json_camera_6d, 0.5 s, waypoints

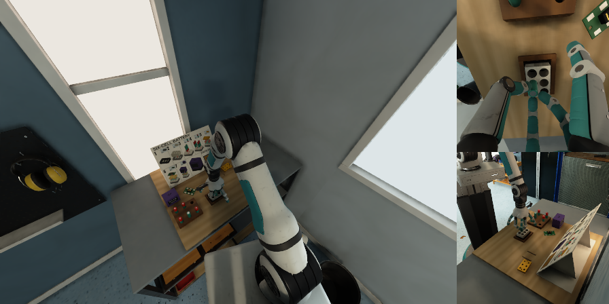R -77 246 962, 1 70 71, 37 -67 65, 19, tips 0 -17 146, 89 -29 145, 11 15 146, -10 14 146, -89 -29 145. Base. Camera 1739, 0 -71 -70
{"arm": {"position": [-0.077, 0.246, 0.962], "rotation": [-0.928, -0.258, 0.269, 0.372, -0.665, 0.647], "gripper": 0.019, "thumb": [0.000, -0.017, 0.146], "index": [0.089, -0.029, 0.145], "middle": [0.011, 0.015, 0.146], "ring": [-0.010, 0.014, 0.146], "little": [-0.089, -0.029, 0.145]}, "base": [0.000, 0.000, 0.000]}

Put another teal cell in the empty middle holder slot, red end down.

{"arm": {"position": [-0.125, 0.250, 0.906], "rotation": [-0.931, -0.256, 0.259, 0.365, -0.660, 0.657], "gripper": 0.030, "thumb": [0.000, -0.023, 0.147], "index": [0.110, -0.036, 0.131], "middle": [0.014, 0.019, 0.147], "ring": [-0.014, 0.019, 0.147], "little": [-0.111, -0.036, 0.130]}, "base": [0.000, 0.000, 0.000]}
